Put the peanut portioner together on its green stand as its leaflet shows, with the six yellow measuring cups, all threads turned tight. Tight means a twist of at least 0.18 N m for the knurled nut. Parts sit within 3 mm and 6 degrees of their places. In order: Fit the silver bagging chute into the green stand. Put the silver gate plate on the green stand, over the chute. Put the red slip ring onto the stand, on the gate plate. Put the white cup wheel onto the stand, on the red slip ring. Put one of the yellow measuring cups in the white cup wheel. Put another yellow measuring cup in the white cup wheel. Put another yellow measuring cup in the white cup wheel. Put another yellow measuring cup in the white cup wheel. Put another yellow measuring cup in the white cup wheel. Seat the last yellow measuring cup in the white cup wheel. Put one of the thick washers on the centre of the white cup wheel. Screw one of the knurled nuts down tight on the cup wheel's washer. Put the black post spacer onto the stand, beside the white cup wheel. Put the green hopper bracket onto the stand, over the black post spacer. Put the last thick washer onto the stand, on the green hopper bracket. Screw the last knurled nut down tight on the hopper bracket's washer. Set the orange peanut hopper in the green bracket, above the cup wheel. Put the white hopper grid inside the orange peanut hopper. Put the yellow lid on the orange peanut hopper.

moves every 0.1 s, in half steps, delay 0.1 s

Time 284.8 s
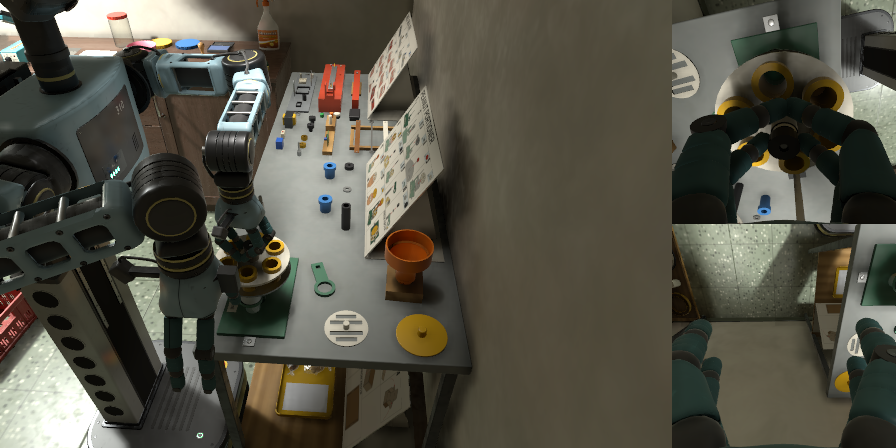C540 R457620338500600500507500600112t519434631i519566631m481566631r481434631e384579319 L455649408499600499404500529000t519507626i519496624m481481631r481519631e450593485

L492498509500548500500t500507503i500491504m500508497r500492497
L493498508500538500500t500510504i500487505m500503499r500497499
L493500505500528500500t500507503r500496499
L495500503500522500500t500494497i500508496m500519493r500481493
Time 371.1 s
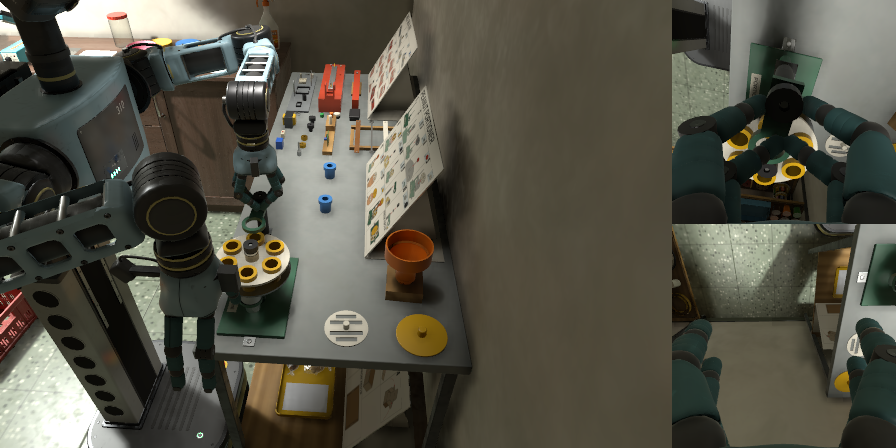C540 R457620338500600500507500600112t519434631i519566631m481566631r481434631e384580319 L459641437499600500599501512023t518520630i519481631m481494627r481506626e451589513

L478500507500616500500r500490495
L477498512498630499500
L478498516500638500500
L480500520500640500500
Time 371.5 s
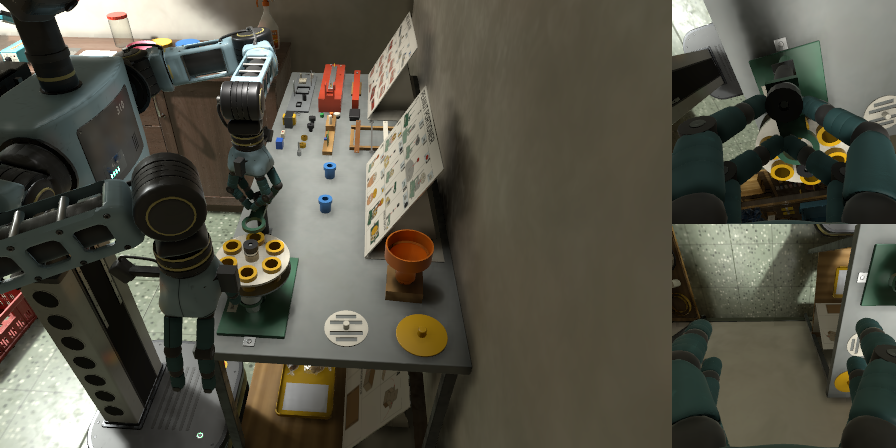C540 R457620338500600500507500600112t519434631i519566631m481566631r481434631e384579319 L456641437499600501591501458022t518519630i519481631m481494626r481506626e451591513

L483500523500642500500
L488500524500642500500
L493500526500642500500
L498500527500642500500
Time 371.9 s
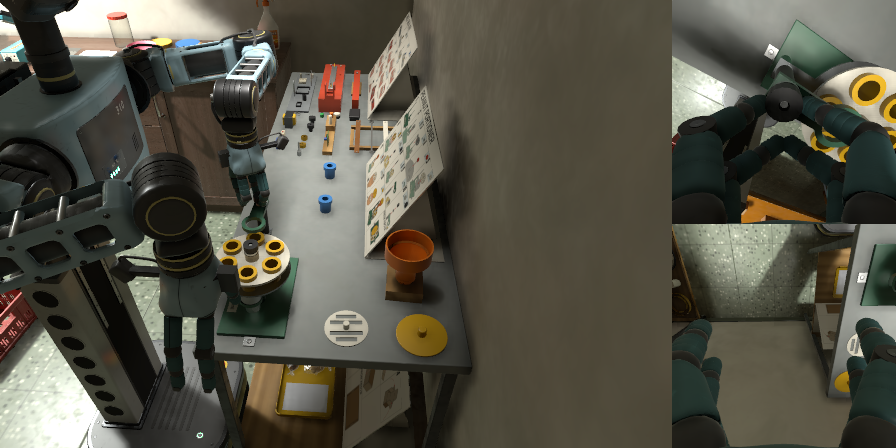C540 R457620338500600500507500600112t519434631i519566631m481566631r481434631e384579319 L453641440500600501537501407022t518519630i519481631m481494626r481506626e451593516

L502498525500642500500
L508498525500642500500
L512500523500642500500
L514500520500644500500
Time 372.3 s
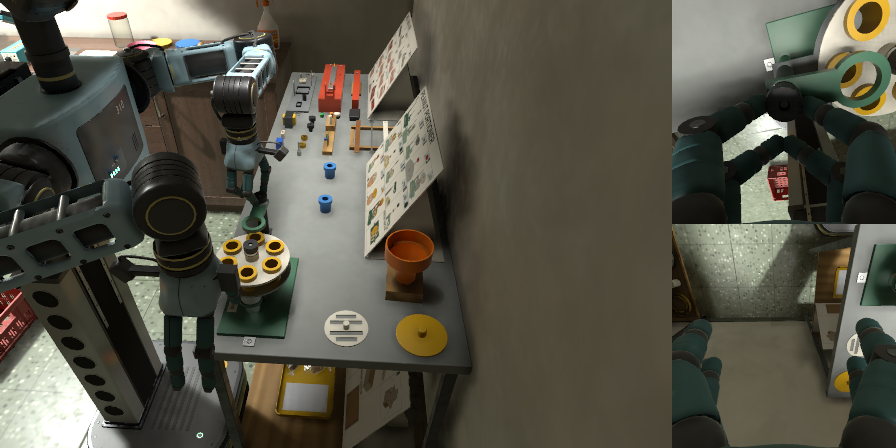C540 R457620338500600500507500600112t519434631i519566631m481566631r481434631e384579319 L453641444500600501461501408022t518519630i519481631m481494626r481506626e450595519

L518500516500644500500
L521498513500642500500
L522498508500642500500e498502509
L521500503500642500500
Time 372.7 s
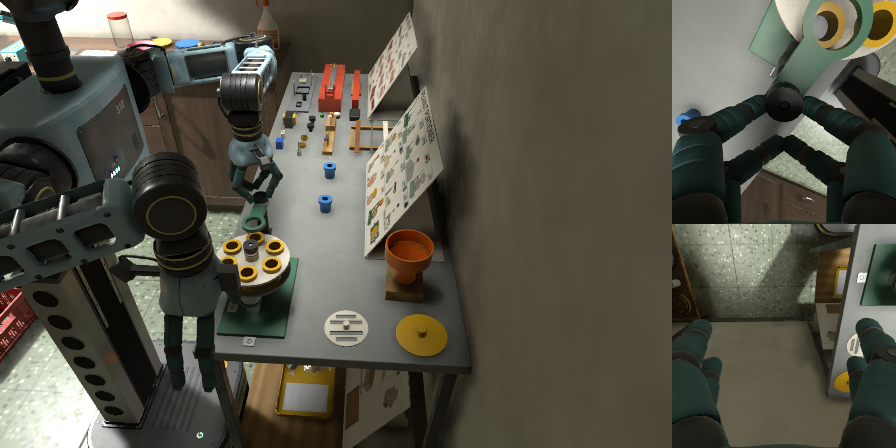C540 R457620338500600500507500600112t519434631i519566631m481566631r481434631e384580319 L456641446501600501408501462022t518519630i519481631m481494626r481506626e450596522

L523500498500642500500
L521498494500642500500
L519498490500640500500
L513500488500626500500
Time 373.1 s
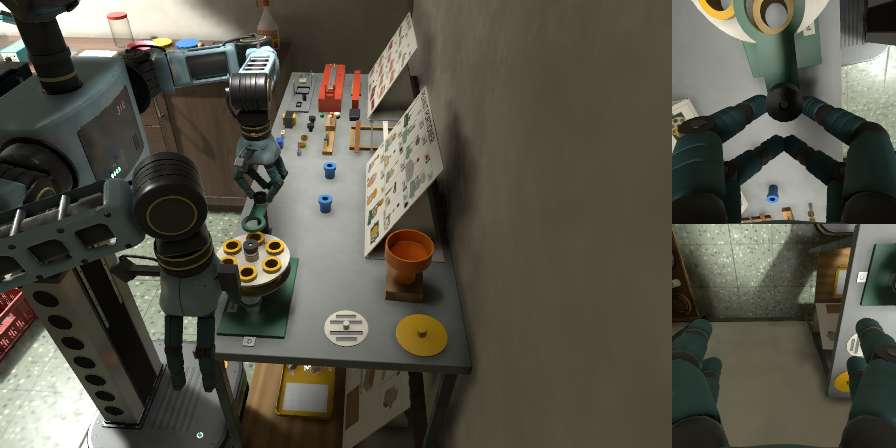C540 R457620338500600500507500600112t519434631i519566631m481566631r481434631e384580319 L460641446501600500407501537022t518519630i519481631m481494626r481506626e450597522

L509500489500606500500
L504500493500570500500
hold
L497498500500516500500
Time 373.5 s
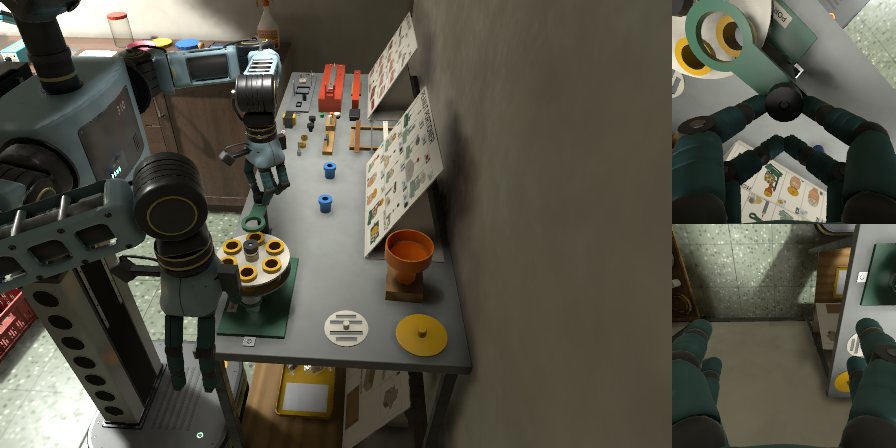C540 R457620338500600500507500600112t519434631i519566631m481566631r481434631e384580319 L462641445500600500444501583022t518519630i519481631m481494626r481506626e450598520

hold
hold
hold
Lt500488496i500520492m500508496r500492496
Lt500496499i500507498m500503499r500497499
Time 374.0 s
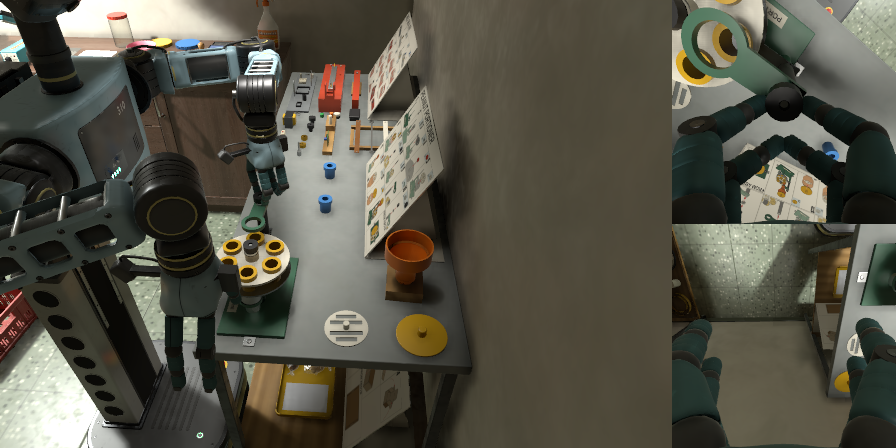C540 R457620338500600500507500600112t519434631i519566631m481566631r481434631e384580319 L463641444500600500450500587024t518520630i519480631m481494627r481506627e450598519

Lt500501500i500499500m500499500r500501500
Lt500503500i500497500m500497500r500503500
Lt500505500i500496500m500495500r500505500
Lt500507500i500495499m500487502r500512502
Lt500503500m500486503r500514503
L499500502i500498500m500488503r500512503
